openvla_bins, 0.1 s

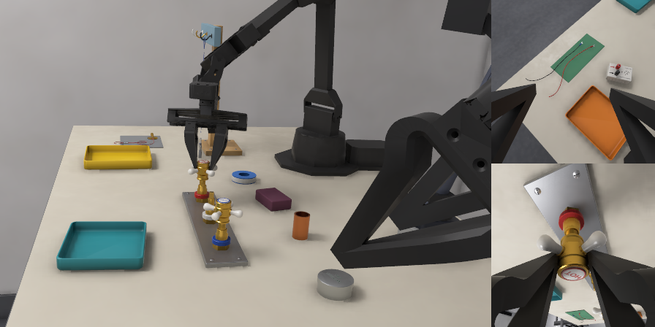R -80 5 978, -9 98 -17, 100 8 -6, 24. L 69 32 243, -59 61 54, 59 -14 80, 66. Camera 374, 6 -95 -29

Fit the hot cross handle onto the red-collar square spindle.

128 130 129 129 128 127 162 128 128 128 128 128 128 255
